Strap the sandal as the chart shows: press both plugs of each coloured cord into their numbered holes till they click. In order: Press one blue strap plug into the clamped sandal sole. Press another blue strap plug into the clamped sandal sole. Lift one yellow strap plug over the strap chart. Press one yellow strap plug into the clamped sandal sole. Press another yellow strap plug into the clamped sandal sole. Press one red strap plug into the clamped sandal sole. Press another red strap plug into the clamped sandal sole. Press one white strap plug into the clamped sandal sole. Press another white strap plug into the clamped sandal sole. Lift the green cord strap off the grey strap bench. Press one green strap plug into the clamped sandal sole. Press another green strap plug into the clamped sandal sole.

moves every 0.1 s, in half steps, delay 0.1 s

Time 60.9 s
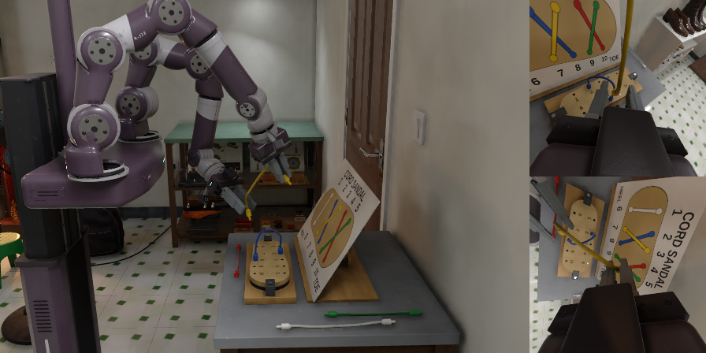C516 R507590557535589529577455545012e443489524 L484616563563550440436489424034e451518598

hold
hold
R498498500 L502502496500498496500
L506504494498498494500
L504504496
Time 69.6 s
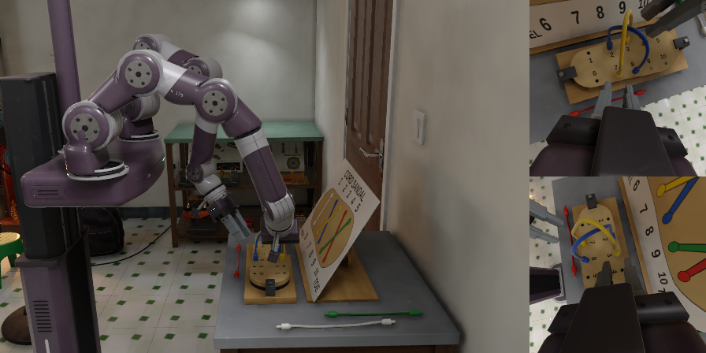C516 R506637547505578563600493500024e469534510 L479639571553581476455503411024e452525582

R537416465489448463500 L484496533534536523500
R546410471489448463500 L487500537534536525500
R546412477490450465500 L487502539534534525500
R543418481492458471500 L489504543536534523500
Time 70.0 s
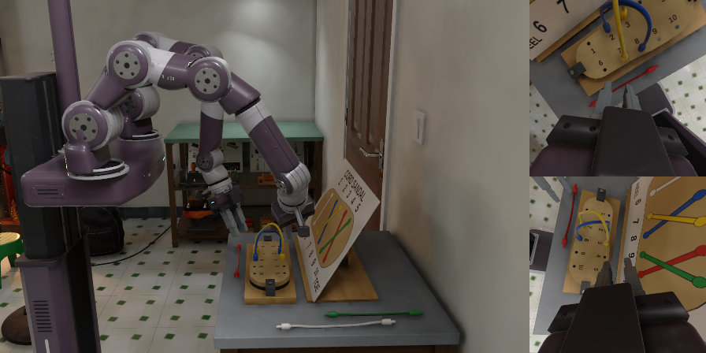C516 R514620539505581559588469536024e466522506 L476639578534593486433513427024e453516586

R537430487494470477500 L491508543536534523500
R527450492497484488500 L493512544534536523500
R516468495 L495514542534536523500
R508484499 L495518540534536523500
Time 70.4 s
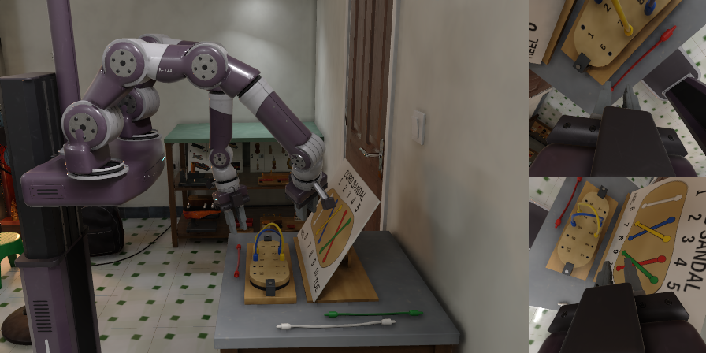C516 R521607537505582556575460552024e466515506 L475641587517598503415516450024e457514587

L495522538536534523500
L495526536536536523500
L494528532536536523500
L494528526533532520500
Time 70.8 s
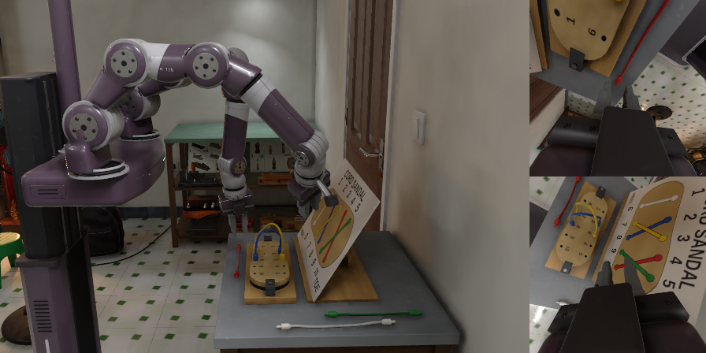C516 R522606537505582557576460552024e466515505 L474645594504597524403510476024e471519580

L495526518529528518500
L495524512521522514500
L496520506514514507500
hold
